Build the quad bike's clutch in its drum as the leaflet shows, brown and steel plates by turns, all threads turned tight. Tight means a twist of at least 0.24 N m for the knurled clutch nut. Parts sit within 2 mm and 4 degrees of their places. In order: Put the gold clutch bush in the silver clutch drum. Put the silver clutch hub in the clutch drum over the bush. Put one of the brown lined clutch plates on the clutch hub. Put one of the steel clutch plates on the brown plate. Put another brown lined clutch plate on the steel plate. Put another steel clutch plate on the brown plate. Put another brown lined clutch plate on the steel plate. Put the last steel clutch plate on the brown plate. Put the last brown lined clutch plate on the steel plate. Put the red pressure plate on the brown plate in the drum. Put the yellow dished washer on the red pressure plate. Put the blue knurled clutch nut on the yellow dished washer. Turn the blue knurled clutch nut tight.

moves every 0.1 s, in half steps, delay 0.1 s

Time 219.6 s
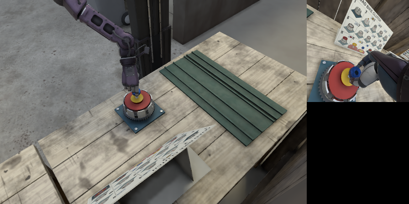C551 R472662394500600500511500401018t513517605i513559605m505538552r491535547l482535543e420575436

R502512501
R502512501
R503512503
R502510501
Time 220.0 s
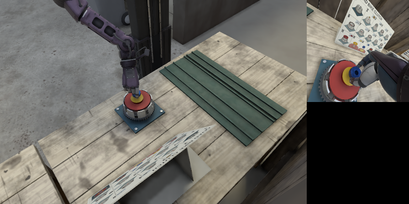C551 R472664393500600500511500401018t513517605i513559605m505538552r491535547l482535543e421576435

R502510501
R502510501
hold
R502498501
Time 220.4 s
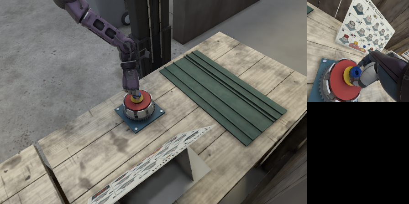C551 R472666393500600500511500401018t513518604i513559605m505538552r491535547l482535543e421577434

R502498501
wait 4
Rt501513497i502487497
R503500503t500503499i500498499m500500501r500500501l500500501
Rt500495500i500505500m500500502r500499502
R503500503502500501500t497496500i503504500m500500503l500499502
